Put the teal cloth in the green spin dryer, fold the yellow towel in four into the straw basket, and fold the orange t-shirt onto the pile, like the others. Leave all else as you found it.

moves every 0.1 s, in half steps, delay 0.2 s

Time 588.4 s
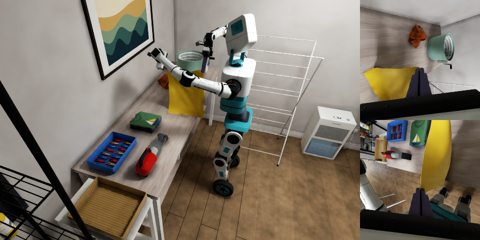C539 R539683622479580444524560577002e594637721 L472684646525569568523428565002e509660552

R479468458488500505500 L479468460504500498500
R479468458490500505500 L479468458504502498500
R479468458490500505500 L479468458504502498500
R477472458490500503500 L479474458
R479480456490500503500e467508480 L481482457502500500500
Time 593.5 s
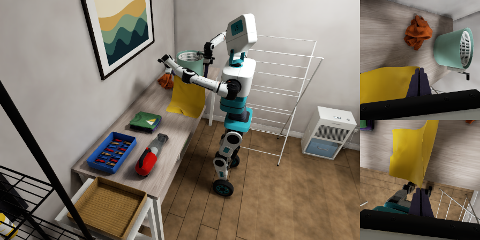C539 R551719665494598483530518594002e602652736 L485721689522578559526437573002e512673586

Re475550510
Re475550508
Re476550506
Re476548502
Re474550500
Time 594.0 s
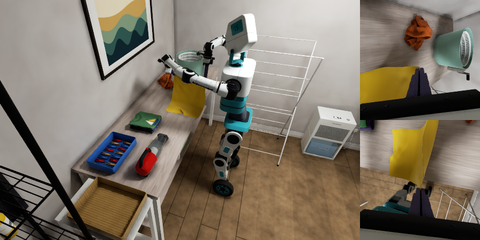C539 R551719665494598483530518594002e596666739 L485721689522578559526437573002e512673586

Re474550498
R498502496 L498500496
R497504490 L497502490498500500500
R495504482 L495504482498500502500
R494506472 L494506474496500502500
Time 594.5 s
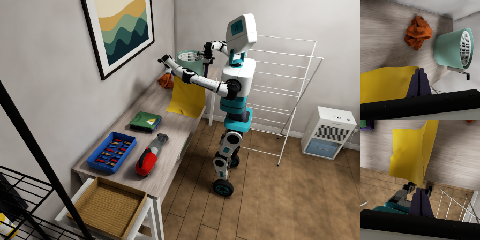C539 R551720665494598483530518594002e590675738 L484721688522578559526437573002e512673586

R493508463498500500500 L492508465496500502500
R491508459 L491508459496500502500e491486463
R489508457498500502500 L491510455496500502500
R489510457498500502500 L489510455496500502500
R491512457 L489510457496502502500
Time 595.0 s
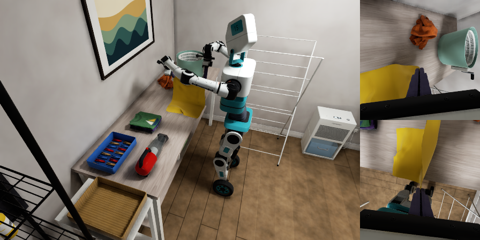C539 R549722656494598483530518593002e582674733 L482723680520580557527440575002e509671577

R489512457 L491512459494502502500
R491516459 L493516461
R491520461 L491520463496500500500
R490524465502502500500 L490524465496500500500
R490526467504500498500 L492526467
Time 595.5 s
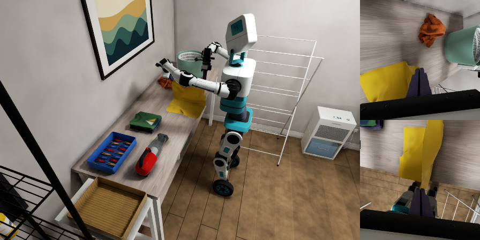C539 R546726643494598482530519593002e572675726 L479727667519582553528443577002e507671568

R492526465504500498500 L492528467498500502500
R490526465504500498500 L492528465
R492526467504500500500e467520462 L490528465496500502500
R492528467504500500500e469522462 L490528467
R490528465504500498500e471514462 L492526469
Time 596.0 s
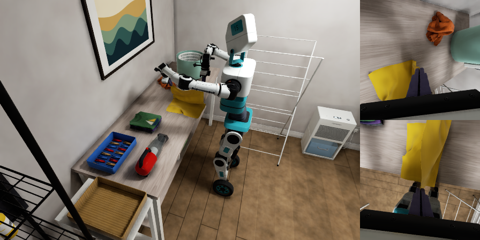C539 R544733635495599486531515594002e563677716 L477734659518583552529445578002e506674561

R490526465506500498500 L492526467498500500500
R492528467506500498500 L492528469496500500500
R492530471506500498500 L492532471496500502500
R492532475506500498500 L492532473
R494534476506500498500 L492534475498500502500
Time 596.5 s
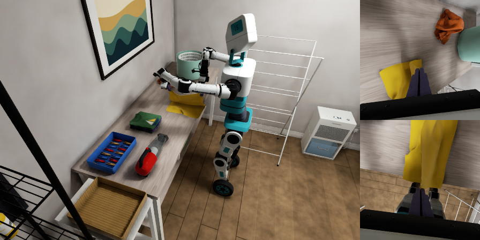C539 R541740626497600491531510595002e555680705 L475741651518585550529447580002e505677555

R494536476508500499500 L494534477
R494536477510500497500 L494536477498500500500
R494536477510500497500 L494536477
R492536477508500497500 L493536479498500502500
R491536479508500499500 L493536479496500502500
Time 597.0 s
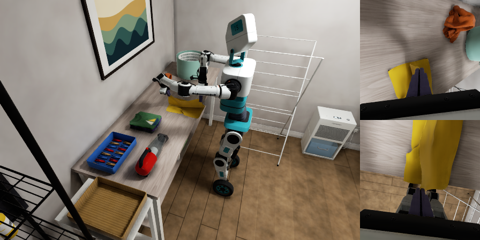C539 R540750619500600499531501595002e550683693 L473751644517586548530449581002e505681551

R493538479508500499500 L493536479
R493538479508500499500 L493538479
R493538479510500497500 L493536479498500502500
R495538482510500497500 L493536481496500502500
R495538484508500497500 L495538484496500502500
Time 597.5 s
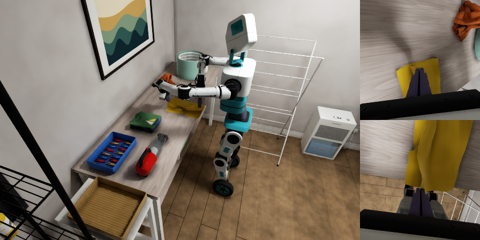C539 R537760614502600507531492595002e547687681 L471761639517587547530450581002e505685549

R495536486508500499500 L495534486
R495530486508500499500 L495530488498500502500
R497522490 L497522490
R498514494502500498500 L498514494498500500500
R498508498502500500500 L498508498
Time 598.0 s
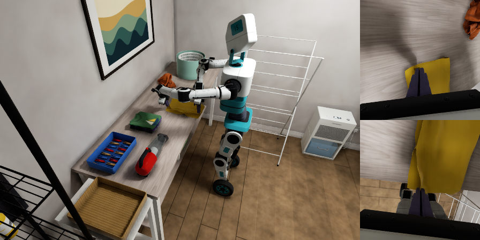C539 R536770609505599516531483594002e547692672 L470770634516588545531453583002e505689549

hold
hold
hold
R498504498 L500504498
R498510496 L498510496
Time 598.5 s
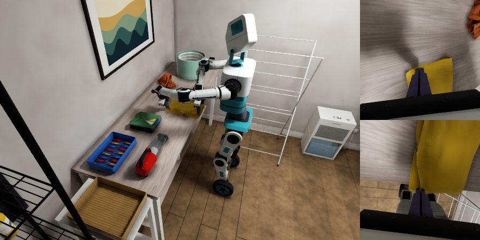C539 R536771609505598517531483593002e547692670 L469771634516588544530453583002e505690549

R498516494 L496516494
R498516494 L496514494
R500510496e502518498 L498510498
R500504498e504528502
R500500500500500500515e504532500 L500502500500500500515
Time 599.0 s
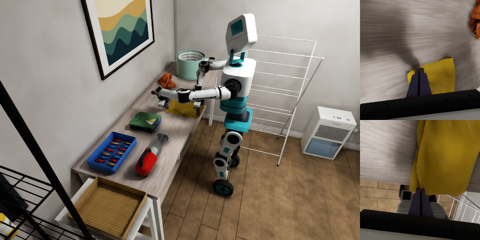C539 R536774608506598517531483593002e547695669 L469774633516588544531453583002e505691549

R496500496e502520494 L498500494
R495500490500500500520e501508488 L495498488498500500520
R495498484498500500500 L493496483
R495498486496500502521 L495496486
R495498488494500502500 L495496486
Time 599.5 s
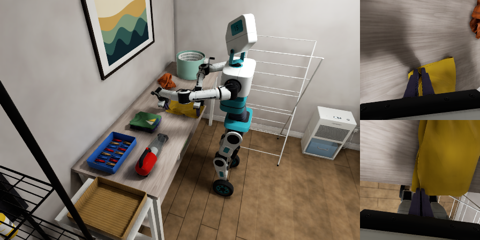C539 R535774606506599516531483594012e548700668 L468774631516588544530453583022e505691548

R495498488494500502500 L495496486
R495498488494498502500 L495496488
R497498486494498502503 L495498488502500500504
R497496488492500501500 L495496486
R495496488492500501500 L497496486
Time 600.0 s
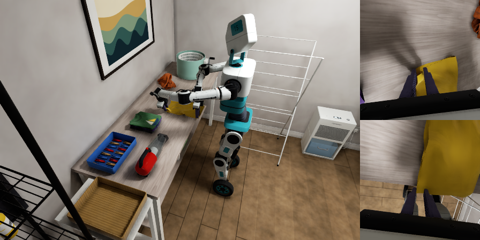C539 R534774602504599511530488595026e548700668 L467773628516588544531453583022e505691545

R497492492494500504500 L497492490
R500486496496500504500 L498488494
R500482498496500502500 L500482494
R500480500494500502505 L502480496
R500480500494500502500 L500482496e500480496
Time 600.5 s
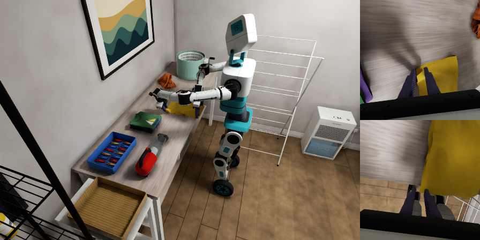C539 R533771600502600505531495595026e548700670 L466771625516588544530453583026e506690543

R500480502494500502500 L500482496498500500506e500480498
R500480500 L500482496
R500480500496500502500 L502482496500500500500
R500480500494500502500 L500480496500500500497
R500480500494500502500 L500480496
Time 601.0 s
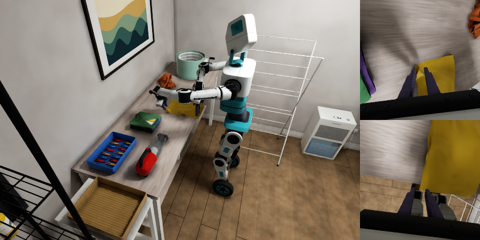C539 R533766600500600500531500595031e547698674 L466766623516589544531454583032e506686541

R502480500496500502503 L500482496500500500500
R502482500496500502500 L500482496
R500482500496500502500 L502484496
R500486500496500502500 L502486498
R500492500498500500503
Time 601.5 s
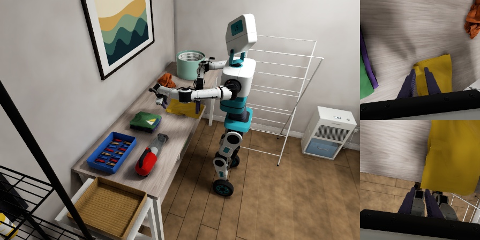C539 R533760600498600495531505595031e548696678 L467760622516589544531454583028e506683539

R500496500498500500496
L500500500500500500504
hold
hold
hold
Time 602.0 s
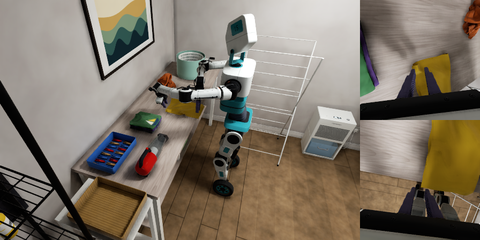C539 R533759600498600493531507595030e548696679 L467759622516589544531454583028e506683539

hold
hold
B498500500
B490500500
R500500500 L500500500500500500503 B477500500
B464500500
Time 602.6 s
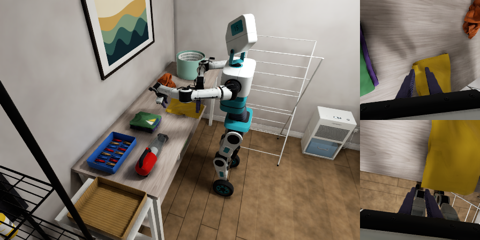C539 R534759600498600493531507595030e549696678 L468759622516589544530454583032e508683539

L504496498 B453500500
B444500500
L500498498500500500503 B439500500
L502498498500500500494 B438500500
B440500500
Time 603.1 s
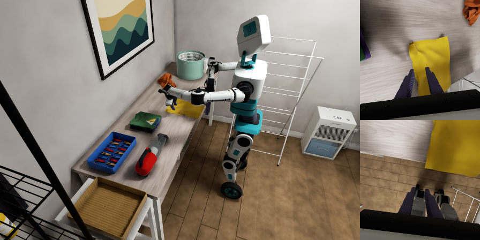C539 R559759591498600493531507595030e574696669 L493759612516589544530454583035e532683530

B445500500
B453500500
B463500500
B476500500
B489500500
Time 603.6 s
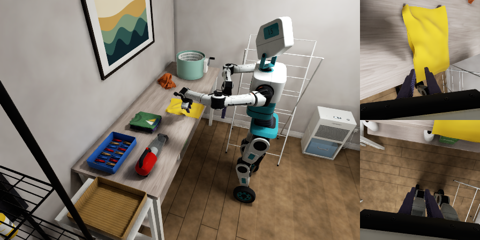C539 R587759580498600493531507595030e600696659 L521759602516589544531454583029e559683520

hold
hold
hold
hold
hold
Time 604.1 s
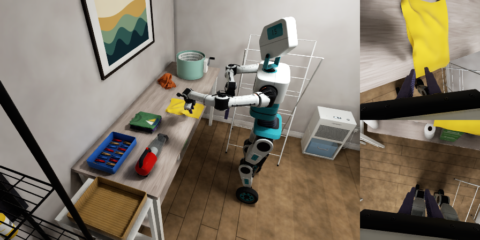C539 R588759580498600493531507595030e602696658 L521759602516589544530454583029e561683519

hold
R497500508502496504504
R493498516503492508500
R488498529507486513500
R483498539509480517508
R479498545509476521500
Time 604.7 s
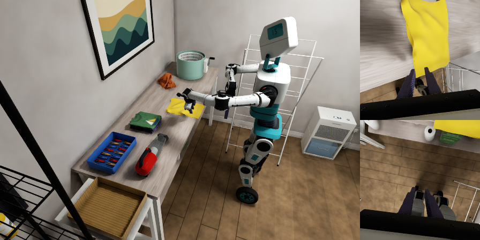C539 R587758582494600495526507596034e603695660 L522759602516589544530454583029e561683519

R479496545510476523503
R481496545510476523500
R481496545510476523503
R479498547511478521500
R479496547511478521503
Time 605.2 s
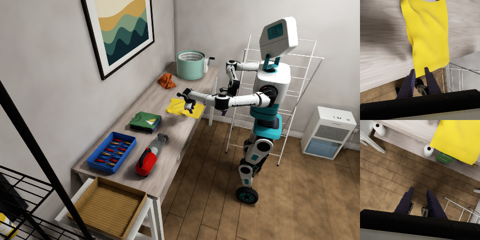C539 R582758594474597500503501600044e604690670 L522759602516589544530453583029e561683519

R479496545510476523500
R479496543510476523504
R479496543511476521500
R481494543511478521503e519480543
R481494543510478523500e521482542
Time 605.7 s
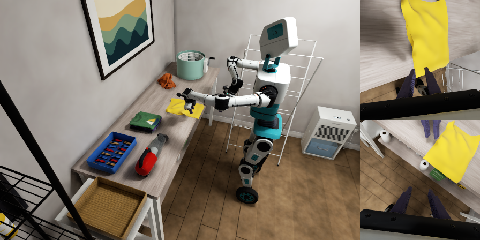C539 R576757606454589501482490598051e609686681 L522759602516589544530453583029e561683519

R481496541513478521500e521488542
R483502537515480519500e516490527
R486508533519482517504
R488514529525486518500
R490516527529490516500
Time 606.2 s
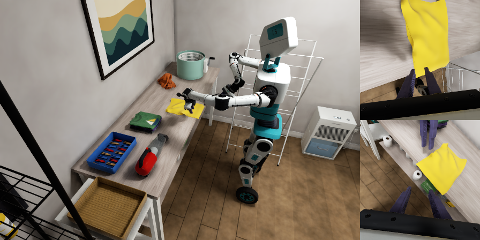C539 R571756618438578500466473590058e613683690 L522759602516589544530454583029e561683519

R492522524529490516500
R490522525529490516500
R490520525527490514500
R490520525527490514504
R490520525529492516500e482508465
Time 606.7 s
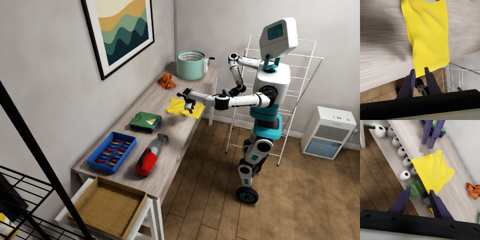C539 R568761625426566512463445575058e610684684 L522759602516589544530454583029e561683519

R492520524529492516506
R490518521529490516500
R492520524529490514500
R490518523529490514500
R490518521527490516503e495534480
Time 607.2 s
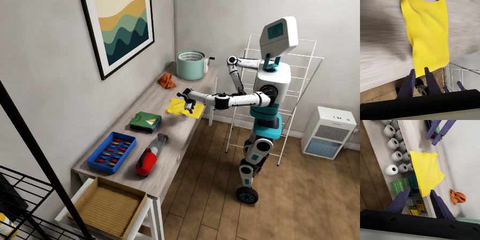C539 R565767632415549521467421551064e606688675 L522759602516589544530454583029e561682519

R492518522527490516500e501544492
R492518522529490516500e504548498
R492518522529490514500e508548503
R492518522527490514500e513550511
R492518522527490516500e522558526
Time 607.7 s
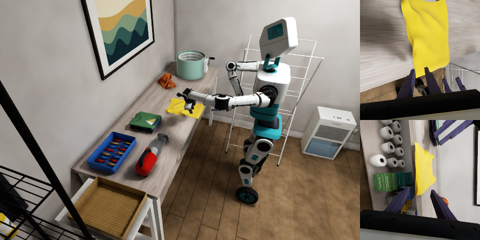C539 R563772637408531523475407528067e606699672 L522759602516589544530454583029e561683519

R495516518525490514503e528558532
R497514514519492509500e524544526
R497508510514494507500e517528517
R498504504e510516507
R500502502502500502500
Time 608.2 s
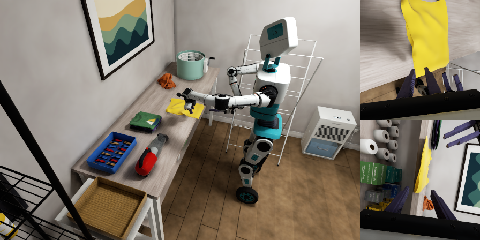C539 R562776642403516520485401505070e612712678 L522759602516589544530454583029e561683519

hold
hold
hold
hold
L504496496502494500504
L511490491506488500512
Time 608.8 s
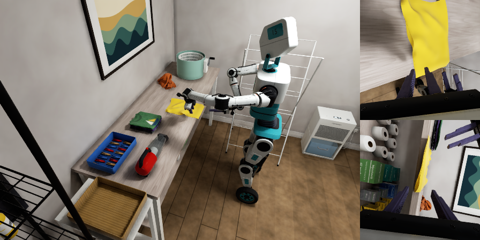C539 R562776642403514520487401503070e612713679 L522759602516588544530453583029e561683519

L517484485510482503500
L521480485510476503520
L523480484510476501500
L523480484512476501508
L523480484512476501500
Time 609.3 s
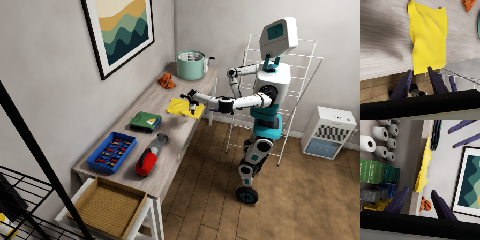C539 R562776642403514520487401503070e612713679 L527754598505585553515447583057e566680504

L523480484512476501508
L521480481512476501500
L521480481510476501505
L517484485508480501500
L515488491508486501500
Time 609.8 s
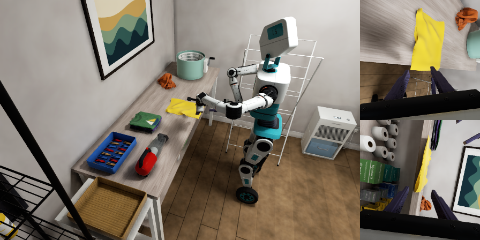C539 R562776642403514520487401503070e612713679 L532749593491579561498439579070e575678489

L508494495
L502498498500498500500
hold
hold
hold
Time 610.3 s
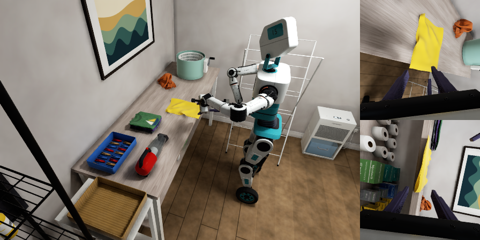C539 R562776642403514520487401503070e612713679 L534748592486577563493436577070e578678486

L500500504502500500500
L503502512504502500500
L504504522508502501500
L506504534514504503500
L509504547518504503500e489510511
L512502555522504504500e485512519
